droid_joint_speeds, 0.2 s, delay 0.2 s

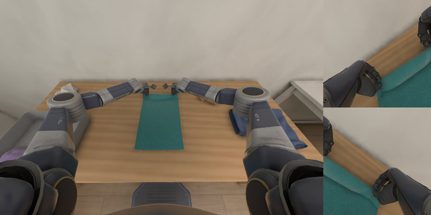R joints 17 79 -107 52 57 -36 58, 706 -90 839, 9 9 -99, 99 4 10, 1, tips 16 42 122, 21 58 125, 4 58 124, -13 54 122, -28 56 109. L joints 21 76 -102 54 54 -37 54, 703 111 838, 10 -9 -99, -99 4 -10, 1, tips 16 -41 123, 21 -57 125, 4 -58 125, -13 -53 121, -27 -55 110. Torso joints 572. Base. Head 0 52. Camera 110 0 1426, 62 0 -79, 0 -100 0

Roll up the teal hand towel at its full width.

[0.25, -0.28, 0.12, 0.43, -1.47, -0.10, 0.99, 1.00, 0.000, 0.000, 0.000, 0.000, 0.000, 0.000, 0.000, 0.000, 0.000, 0.000, 0.000, 0.000, 0.000, 0.000, 0.000, 0.25, -0.32, 0.12, 0.38, -1.36, 0.00, 0.85, 1.00, 0.000, 0.000, 0.000, 0.000, 0.000, 0.000, 0.000, 0.000, 0.000, 0.000, 0.000, 0.000, 0.000, 0.000, 0.000, 0.000, 0.000, 0.000, 0.00, 0.00, 0.00]
